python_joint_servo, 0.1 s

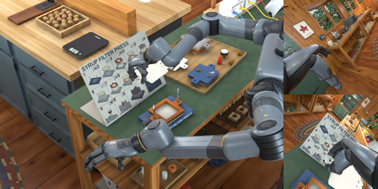R joints 78 34 -70 99 47 -97 95, 628 -8 222, -1 -1 -100, 95 -32 -1, 28, tips 17 23 123, 25 68 125, 6 68 125, -13 38 59. L joints 67 122 -95 125 12 -39 107, 548 511 270, 38 24 -89, -77 -46 -45, 96, tips 17 13 122, 29 -106 123, 6 -107 125, -18 -107 121. Torso joints 711. Base. Camera 111 1253 1294, 28 -71 -65, -94 -35 -3
right.servo_j([1.354, 0.599, -1.219, 1.737, 0.812, -1.688, 1.660])
right.gripper.move(0.028)
right.move_thumb(0.017, 0.023, 0.123)
right.move_index(0.025, 0.068, 0.125)
right.move_middle(0.006, 0.068, 0.125)
right.move_ring(-0.013, 0.038, 0.059)
left.servo_j([1.174, 2.133, -1.655, 2.175, 0.213, -0.679, 1.875])
left.gripper.move(0.096)
left.move_thumb(0.017, 0.013, 0.122)
left.move_index(0.029, -0.106, 0.123)
left.move_middle(0.006, -0.107, 0.125)
left.move_ring(-0.018, -0.107, 0.121)
torso.move(0.711)
base.move(0.000, 0.000, 0.000)

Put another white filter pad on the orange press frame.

right.servo_j([1.337, 0.501, -1.282, 1.695, 0.776, -1.723, 1.802])
right.gripper.move(0.014)
right.move_thumb(0.019, 0.048, 0.116)
right.move_index(0.025, 0.055, 0.122)
right.move_middle(0.006, 0.056, 0.120)
left.servo_j([1.175, 2.135, -1.654, 2.176, 0.216, -0.678, 1.872])
torso.move(0.710)
